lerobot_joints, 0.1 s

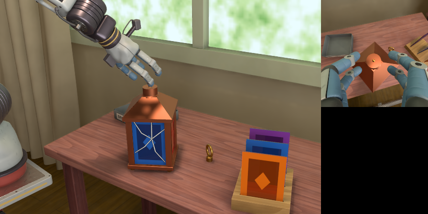R joints 42 -8 136 51 28 12, 688 -221 288, 63 -7 -77, -10 -100 2, 59, tips 18 -38 147, 18 37 147, -18 37 147, -18 -38 146. Torso joints 332. Base. Camera -28 -1025 658, 63 66 -40, 71 -70 -4
{"j1.pos": 42.2, "j2.pos": -8.4, "j3.pos": 135.7, "j4.pos": 51.0, "j5.pos": 28.4, "j6.pos": 12.5, "grip.pos": 47, "thumb_x.pos": 18.5, "thumb_y.pos": -37.5, "thumb_z.pos": 146.8, "index_x.pos": 18.4, "index_y.pos": 37.3, "index_z.pos": 146.7, "middle_x.pos": -18.4, "middle_y.pos": 37.1, "middle_z.pos": 146.7, "ring_x.pos": -18.4, "ring_y.pos": -37.6, "ring_z.pos": 146.4, "t1.pos": 332.4, "forward.pos": 0.0, "left.pos": 0.0, "turn_left.pos": 0.0}

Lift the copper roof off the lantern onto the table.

{"j1.pos": 42.3, "j2.pos": -8.6, "j3.pos": 136.5, "j4.pos": 52.8, "j5.pos": 28.2, "j6.pos": 11.7, "grip.pos": 47, "thumb_x.pos": 18.4, "thumb_y.pos": -37.2, "thumb_z.pos": 146.8, "index_x.pos": 18.4, "index_y.pos": 38.2, "index_z.pos": 146.7, "middle_x.pos": -18.4, "middle_y.pos": 37.5, "middle_z.pos": 146.7, "ring_x.pos": -18.4, "ring_y.pos": -37.8, "ring_z.pos": 146.4, "t1.pos": 332.4, "forward.pos": 0.0, "left.pos": 0.0, "turn_left.pos": 0.0}
